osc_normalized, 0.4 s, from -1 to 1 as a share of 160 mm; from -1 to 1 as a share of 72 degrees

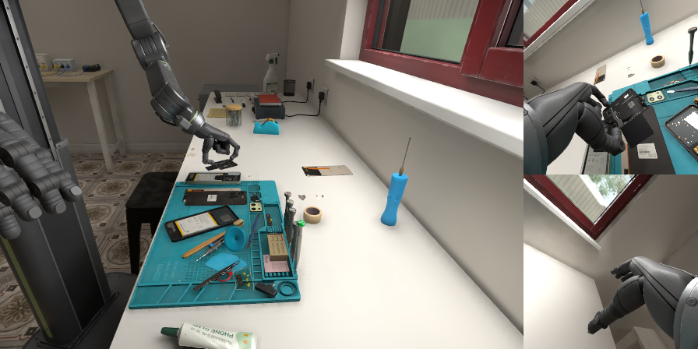R 429 -405 1049, 54 -8 -84, 83 -12 55, 81, tips 13 -10 103, 18 89 104, 3 90 105, -11 90 102, -24 88 86. L 388 129 848, 17 -10 -98, -78 -62 -7, 27, tips 13 -13 91, 14 -67 92, 5 -38 53, -9 -36 47, -18 -35 42. Base. Camera 638 -551 1180, -18 87 -45, 98 21 2

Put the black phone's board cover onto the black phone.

[0.003, -0.004, -0.002, 0.000, 0.000, 0.000, -1.00, 0.000, 0.000, 0.000, 0.000, 0.000, 0.000, 0.000, 0.000, 0.000, 0.000, 0.000, 0.000, 0.000, 0.000, 0.000, 0.096, -0.382, -0.227, 0.046, 0.082, 0.037, 0.68, 0.002, 0.000, 0.006, 0.000, 0.000, 0.000, 0.000, 0.000, 0.000, 0.000, 0.000, 0.000, 0.000, 0.000, 0.000, 0.000, 0.000, 0.000]
